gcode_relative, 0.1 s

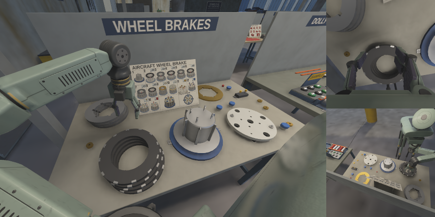R 631 -133 161, 3 4 -100, -57 -82 -5, 74. Base. Head -34 40. Camera 226 -48 507, 63 -43 -64, -56 -83 0

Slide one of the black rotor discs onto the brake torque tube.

G91 G1 X-23.5 Y-7.0 Z-10.4 A0.3 B-0.2 C3.2 S65.8
